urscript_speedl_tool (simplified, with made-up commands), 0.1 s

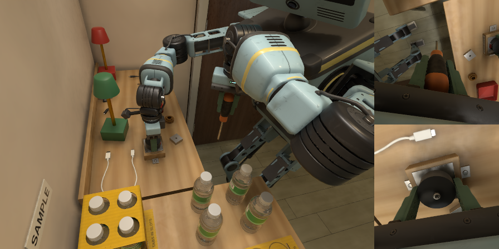R -90 581 532, 0 100 0, -23 0 97, 57. L 145 379 498, 0 100 0, -97 0 23, 29. Base. Camera 631, 5 67 74, 100 -7 0

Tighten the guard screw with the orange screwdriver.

right: speedl(in_tool([0.000, 0.000, 0.000, 0.00, 0.00, 0.00]), a=5)
right: rq_move(73)
left: speedl(in_tool([0.000, 0.000, 0.000, 0.00, 0.00, 0.00]), a=5)
left: rq_move(255)
set_base([0.000, 0.000, 0.00])
